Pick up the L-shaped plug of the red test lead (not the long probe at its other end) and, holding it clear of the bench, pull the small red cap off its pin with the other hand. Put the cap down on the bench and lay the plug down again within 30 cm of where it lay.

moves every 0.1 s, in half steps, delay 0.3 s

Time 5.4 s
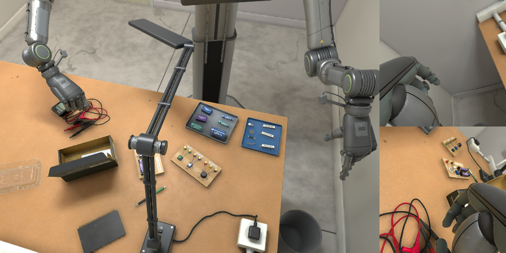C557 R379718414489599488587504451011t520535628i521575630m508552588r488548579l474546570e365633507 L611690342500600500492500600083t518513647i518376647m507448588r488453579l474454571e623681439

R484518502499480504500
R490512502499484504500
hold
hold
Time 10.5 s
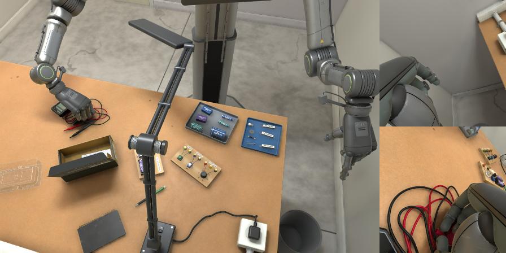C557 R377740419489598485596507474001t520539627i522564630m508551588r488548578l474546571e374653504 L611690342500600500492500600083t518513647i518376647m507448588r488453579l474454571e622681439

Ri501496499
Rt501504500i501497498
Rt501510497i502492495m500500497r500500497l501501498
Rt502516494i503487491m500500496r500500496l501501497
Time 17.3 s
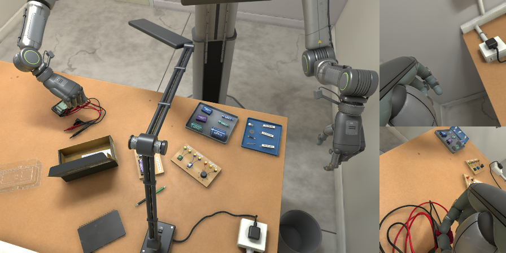C557 R378714419496600495597503475000t519542627i522562632m508554574r488551566l474550560e363629501 L601691344492600499507502600045t518490648i518407639m507448588r488453579l474454571e621683442

R517398497520504491500 L456504514497520514500t501492492i500505500
R515396495520504491500 L456504514497520514500t501491497i500505500
R517386494522506488500 L456504514496520513500t501491499i501505500
R514374494525506488500 L455504512496520513500t501493500
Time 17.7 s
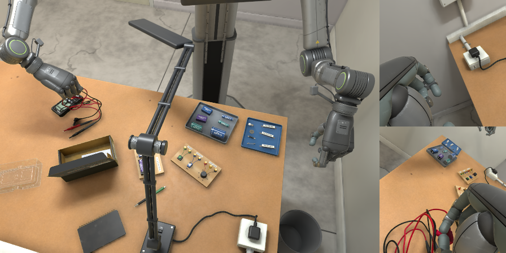C557 R380697419502600506596500473000t519543627i522562632m508554574r488551566l474550560e360615497 L593692346484599499518504598026t520477629i520419630m507448588r488453579l474454571e619684443

R513362493527506487500 L455504512496518513500t500498500i500503500
R511356494527506487500 L455504512497518514500t500499500
R510354496525506485500 L456504514499520513500t500498500
R508352497524506487500 L456504514499520513500t500498500
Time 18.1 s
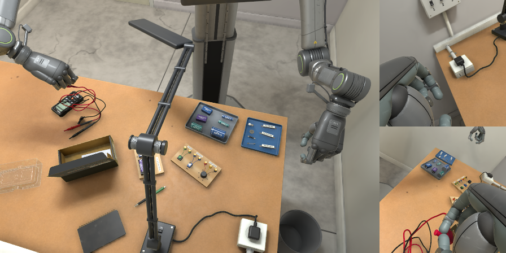C557 R383679418508598518595498470000t519543627i522562632m508554574r488551566l474550560e359602491 L585693348477597499529508595014t521468628i521424630m507448588r488453579l474454571e617686445

R507352498522506485500 L456504514496520513500t500499499i500503499r500499499l501500499
R507352501522506485500 L455504512496520513500t500499500i500500499l501500500
R506352506521506484500 L455504512497520514500t500499500
R507352507518504484500t504516493i505481485 L455504512497520514500i500499500
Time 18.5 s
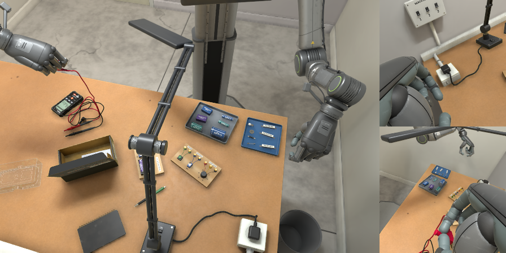C557 R385655417516594531594495467000t519543627i522562632m508554574r488551566l474550560e360588486 L577694349470595501539511592012t520466628i521424630m507448588r488453579l474454571e615687445

R510356510518504484500 L455504512497518514500t500499500
R516362510518504484500 L455504512496518513500
R526388505517508486500 L455506512496520513500
R537422496515512487500 L455504512496520513500
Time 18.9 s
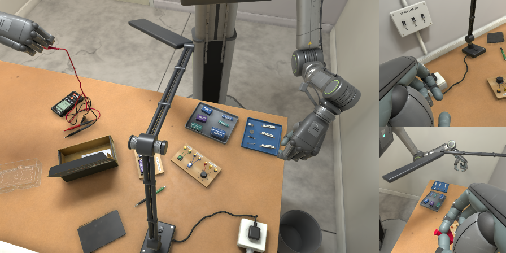C557 R386631417525588540592491463000t519543627i522562632m508554574r488551566l474550560e362578482 L569695351464593503548516586011t520465628i521424629m507448588r488452578l475454571e612687445

R553474482514518491500 L455504512499520513500
R567520470513522495500 L455504512499520513500
R578562459511526500500 L455504512499520513500
R584586453509528503500 L455504512496520513500
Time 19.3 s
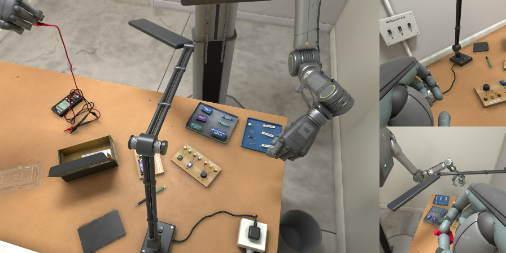C557 R390613416533582546590488458000t519543627i522562632m508554574r488551566l474550560e363577481 L561696353458590506556521580011t520464628i521424629m507448588r488452578l475454571e609688445

R585600452507530504500 L456504511496520513500
R587606453506532506500 L455504512497520514500
R590608456506534506500 L455504512497518514500
R591608457503536506500 L455504512497518514500
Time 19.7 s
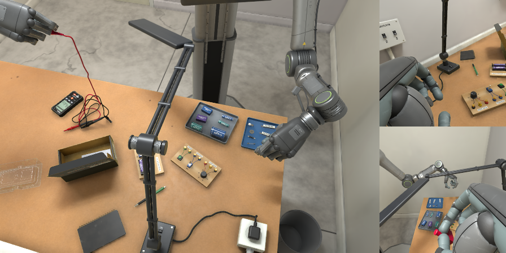C557 R404625408540579547582492443000t519543627i522562632m508554574r488551566l474550560e361591478 L552697355452587510564527572011t520464628i521424629m507448588r488452578l475454571e605687444

R591608460503538506500 L455504512496518513500
R591606460502538504500 L455504512497520511500
R594604463503540503500 L455504512497520511500
R597602465501542499500 L456504511499520513500
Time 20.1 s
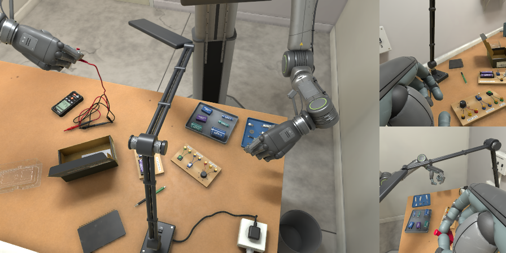C557 R419643400546578543570497429000t519543627i522562632m508554574r488551566l474550560e361608477 L544698357447583515569533565011t520464628i521424629m507448588r488452578l475454571e601687443

R600602468500544497500 L454504511497520514500
R601602472498546493500 L454504511497520514500
R601602478498548490500 L455504512496520513500
R603600485497548486500 L455504512496518513500
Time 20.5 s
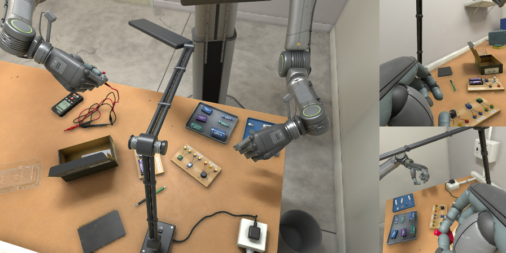C557 R432658394553577535555500417000t519543627i522562632m508554574r488551566l474550560e365629477 L537698358444580519573538557011t520464628i521424629m507448588r488452578l475454571e597685441

R600600494495550485500 L455504512496518513500
R599596501494550483500 L454504511499520513500
R591592507494548483500 L454504511497520511500
R587586511497548483500 L456502511497520511500
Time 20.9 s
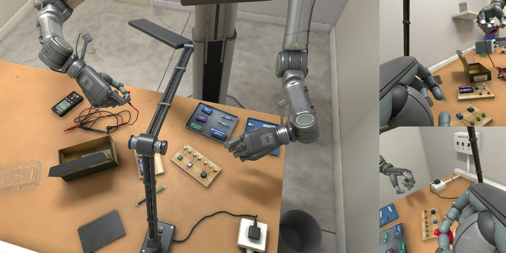C557 R449674389565573520532498405000t519543627i522562632m508554574r488551566l474550560e375654482 L529699360440576524576544548011t520464628i521424629m507448588r488452578l475454571e593683438

R579580507497548486500 L456504511497518511500
R576576504498548487500 L456502511496518513500
R572570494501548490500 L456504511497518511500
R570566484504548493500 L456504511497518511500
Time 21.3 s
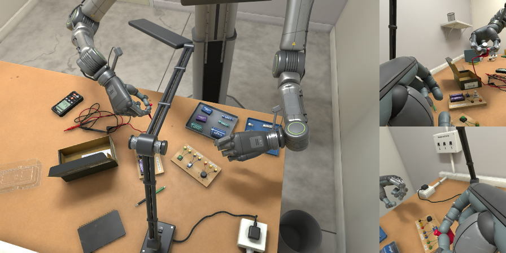C557 R466691389575566497502494400000t519543627i522562632m508554574r488551566l474550560e395679494 L520700362438572531578551537011t520464628i521424629m507448588r488452578l475454571e589679434

R573560470510546496500 L459504511497518511500
R576556459514546497500 L461502509497516511500
R584548445520544500500 L466502509497514509500
R592540436524542501500 L470502508499512507500
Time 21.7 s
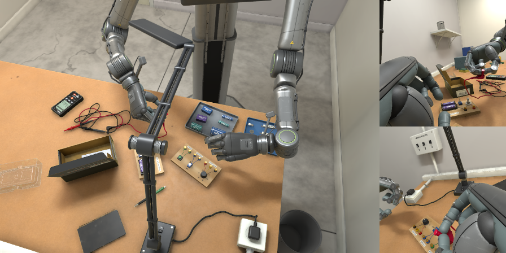C557 R476701386576562480478496403000t519543627i522562632m508554574r488551566l474550560e424697503 L513701363437569536578556529011t520464628i521424629m507448588r488452578l475454571e584674428

R591526437523534502500 L476500508497510506500
R578518447520526502500 L482500507499508504500
R554510466514516503500 L489498506
R529504484t504515493i505481484
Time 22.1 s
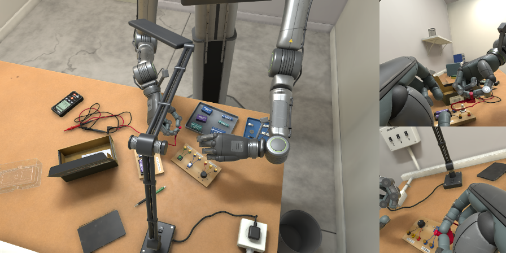C557 R491710375570564469453508412000t519543627i522562632m508554574r488551566l474550560e458706496 L506702364437566541577560522011t520464628i521424629m507448588r488452578l475454571e581668424

R513498495504504501500
L500496506499500501500
R501496501
hold
